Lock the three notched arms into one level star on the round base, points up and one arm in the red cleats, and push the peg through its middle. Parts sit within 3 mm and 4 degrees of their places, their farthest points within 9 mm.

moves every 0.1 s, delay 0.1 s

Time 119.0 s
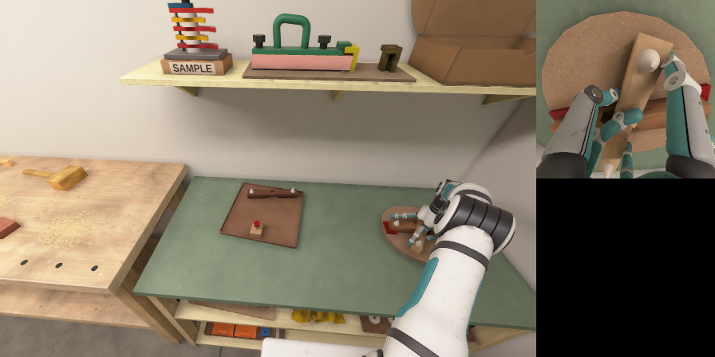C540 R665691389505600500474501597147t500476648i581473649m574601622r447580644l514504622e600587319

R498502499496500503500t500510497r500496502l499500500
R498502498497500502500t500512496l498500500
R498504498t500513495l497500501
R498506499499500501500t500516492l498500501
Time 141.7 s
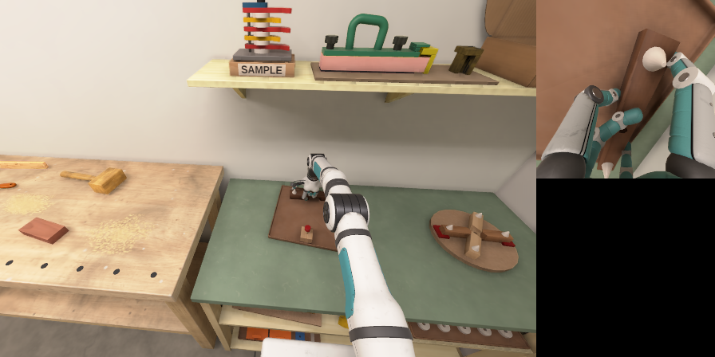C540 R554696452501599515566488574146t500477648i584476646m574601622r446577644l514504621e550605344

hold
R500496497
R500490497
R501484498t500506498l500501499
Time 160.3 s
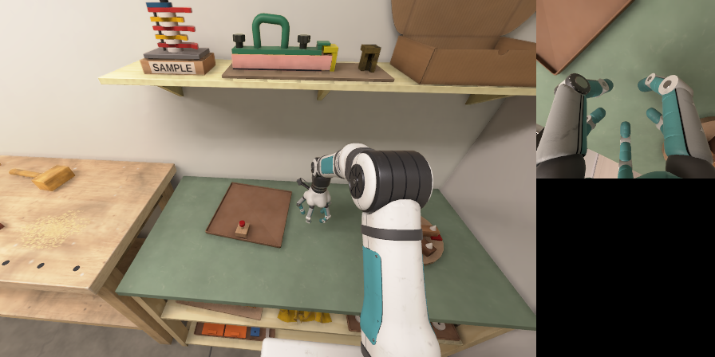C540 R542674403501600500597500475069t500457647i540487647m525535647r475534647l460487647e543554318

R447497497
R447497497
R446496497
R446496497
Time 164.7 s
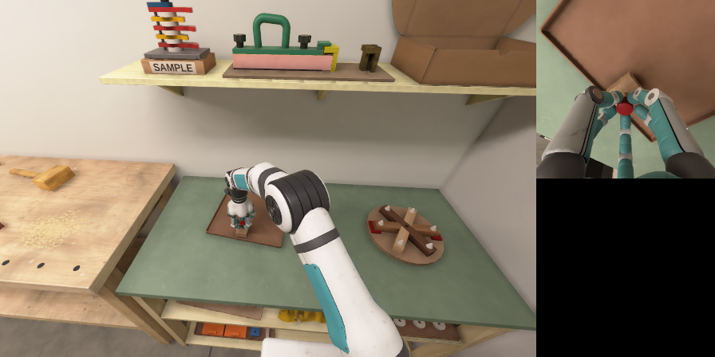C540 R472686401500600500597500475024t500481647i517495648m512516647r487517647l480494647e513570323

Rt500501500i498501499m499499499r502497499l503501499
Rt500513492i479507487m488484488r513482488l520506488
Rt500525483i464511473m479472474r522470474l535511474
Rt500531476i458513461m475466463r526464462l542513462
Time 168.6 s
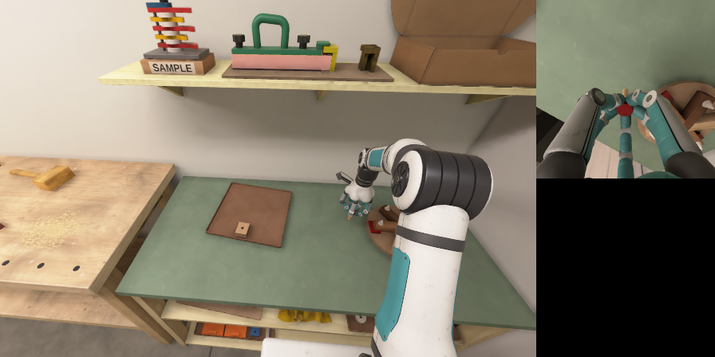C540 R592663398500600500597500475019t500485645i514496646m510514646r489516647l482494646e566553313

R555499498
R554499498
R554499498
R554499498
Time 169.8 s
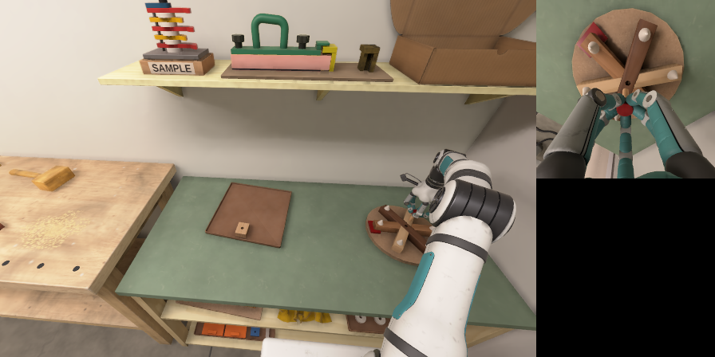C540 R651666396500600500597500475019t500485645i514496646m510514646r489516647l482495646e592576318

R500510499
R499505499
R499501499
hold
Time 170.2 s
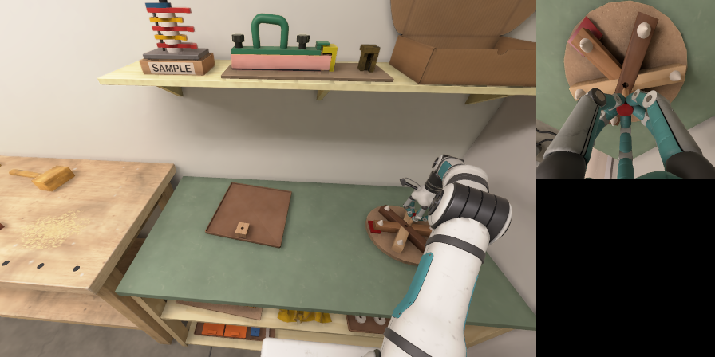C540 R652670396500600500597500475019t500485645i514496646m510514646r489516647l482495646e593577319

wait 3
R498499499
Rt499528478i462513465r524462460l540516463
hold
R499498499
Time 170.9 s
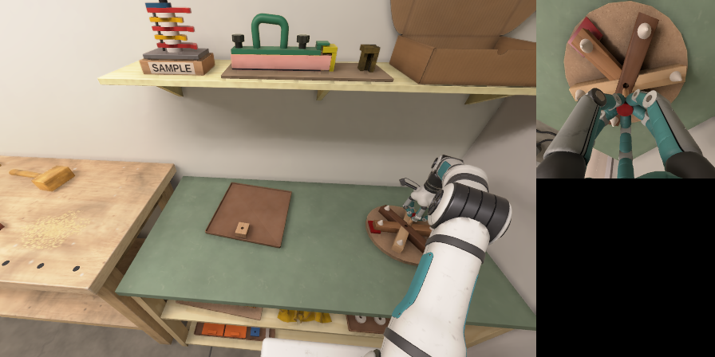C540 R652671396500600500597500475019t500485645i514496646m510514646r488516647l482495646e593576319

hold
hold
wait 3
R499503500498500499500
R499507501497500499500
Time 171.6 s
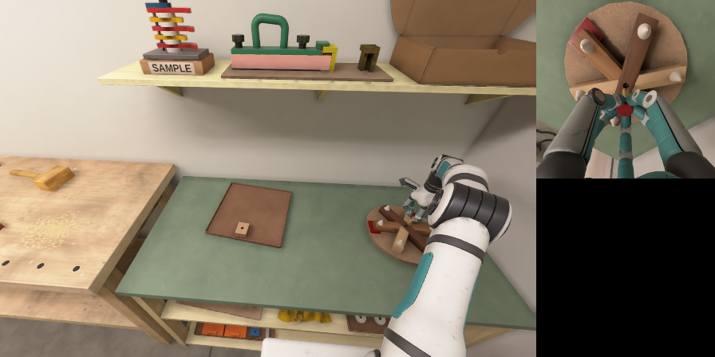C540 R652670396500600500597500475019t500485645i514496646m510514646r488516647l482495646e593577319

R498509502497500499500
R499507502497500499500
R499506501
R499506500
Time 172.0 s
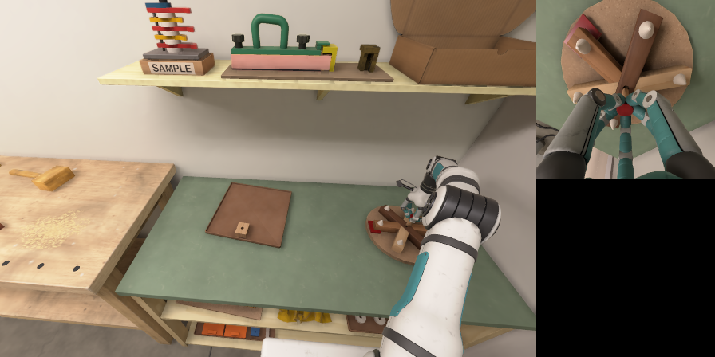C540 R652674397501600495597497475019t500485645i514496646m510514646r488516647l482495646e593582322

R499507499
R499508499
R499512498t499528479i462514466
R499515498
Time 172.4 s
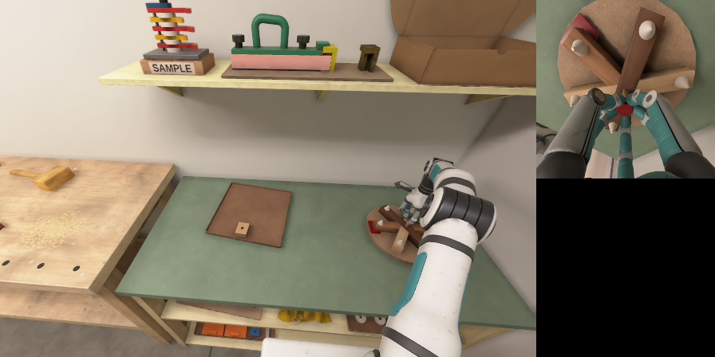C540 R652677398502600495597497475019t500485645i514496646m510514646r488516647l482495646e594583323

R499517498
R500518498
R500518498
R499517498
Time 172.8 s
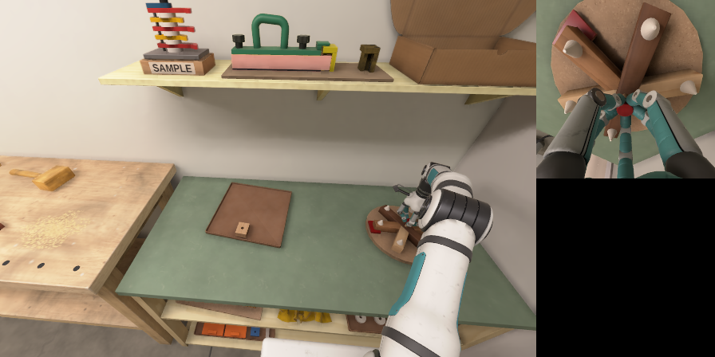C540 R652683398502600495597497475019t500485645i514496646m510514646r488516647l482495646e594586324

R499516498
R500515498
R500514498
R500515498t500528478i460512462m476467465r526464463l541512464
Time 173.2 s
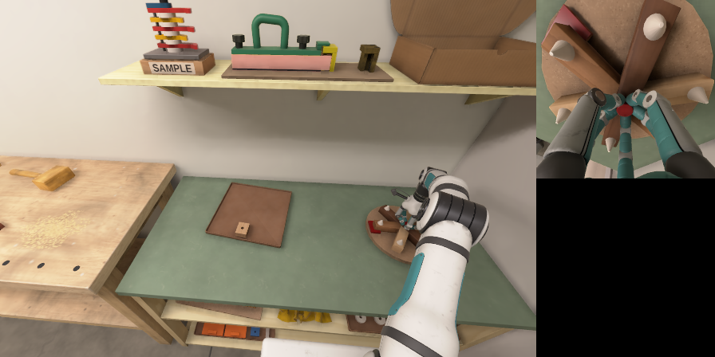C540 R652687398502600495597497475019t500485645i514496646m510514646r488516647l482495646e595588324

hold
R500515498
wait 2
R500511498t500515491i477507484m486481485r515479485l524508485
R500508498t500500501i499500500m500499500r500499500l501500500
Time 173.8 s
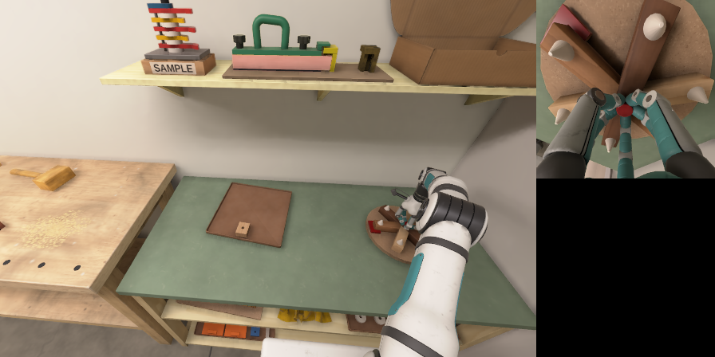C540 R652687399502600495597497475019t500485645i514496646m510514645r488516647l482494646e595588325

R500504499t500499500i500501500m500501500r500501500l500500501
R499501499i500500499l500500499
R499500498t500500499i501500500m500500499r500500499l501500499
Rt500500499m500500499l500500499
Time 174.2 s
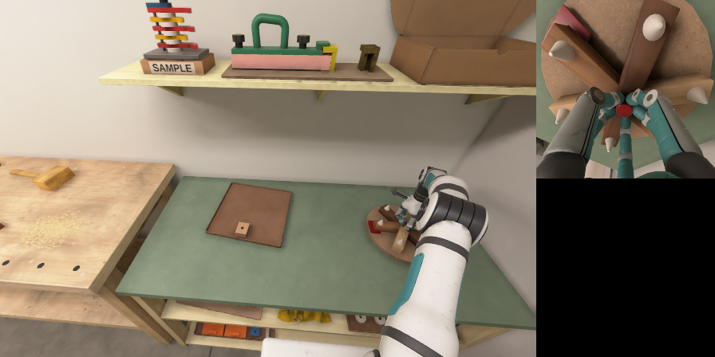C540 R651686398501600495597497475023t500482646i515495646m511516646r487519647l479493647e595587324

Rt500495499i505498500m503503499r498502499l497499499
Rt500489500i513496500m506507500r496506499l492498499
R500496499t500487501i519494500m508510500r494509499l489497499
R500492499t500487501i522493500m508510501r494509500l489496500
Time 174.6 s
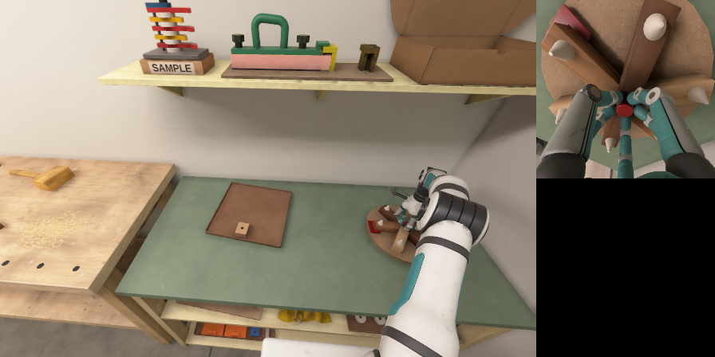C540 R651687397501600495597497475035t500475645i522493645m514520645r484522646l475492646e594587324

R499489499t500492501i511496501m505507501r496505501l494498501
R499487499t500497501i502499501l497499501
R499483499
R499479499
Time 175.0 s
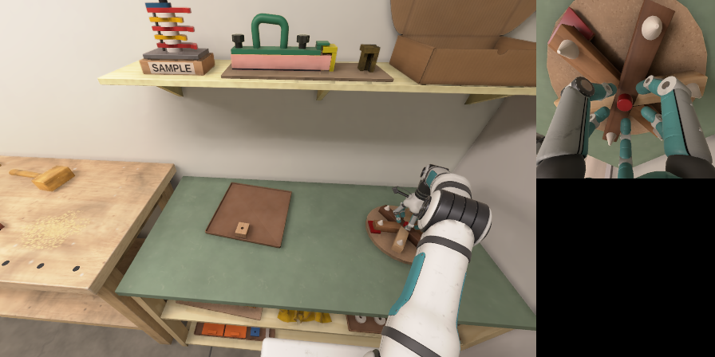C540 R652682398501600495597497475054t500465647i536488646m520528646r479528647l467489646e594584323

R499476499i498501500
R499475499
R499476499
R499480499
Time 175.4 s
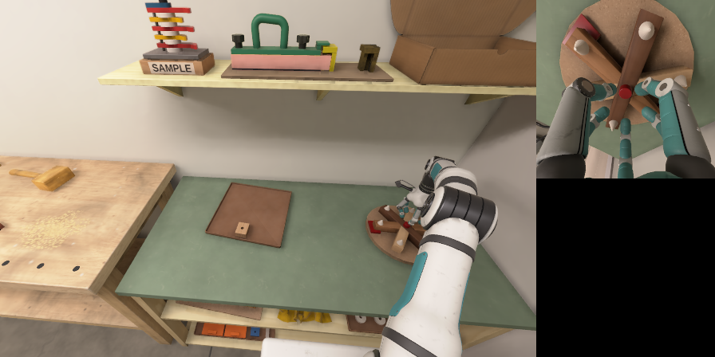C540 R651672398502600495597497475054t500465647i533489646m521528646r479529647l467489647e593580321

R500488499
hold
hold
hold
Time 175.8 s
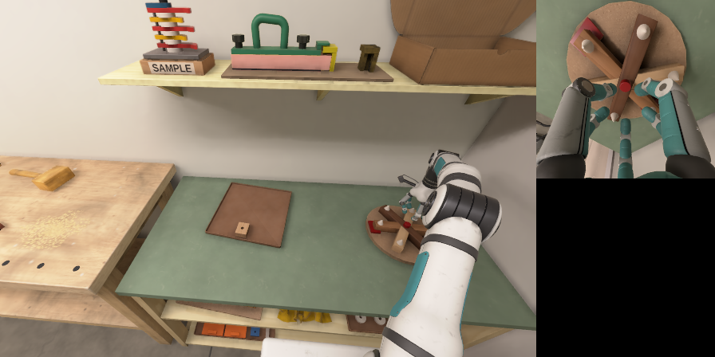C540 R652668398501600495597497475054t500465647i533489646m521528646r479529647l467489647e593579321

hold
hold
hold
hold
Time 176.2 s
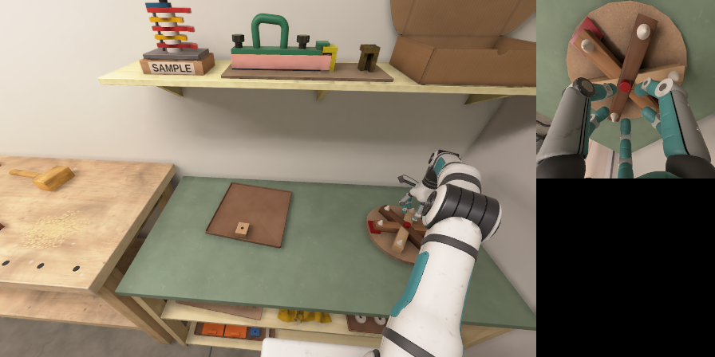C540 R652668398501600495597497475054t500465647i533489646m521528646r479529647l467489647e593579321

hold
hold
hold
hold
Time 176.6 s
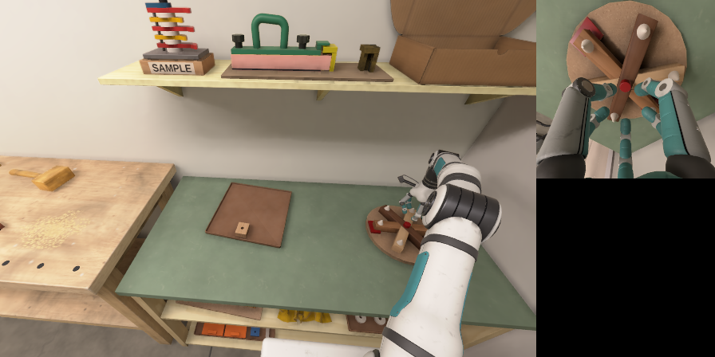C540 R652668398501600495597497475054t500465647i533489646m521528646r479529647l467489647e593579321

done
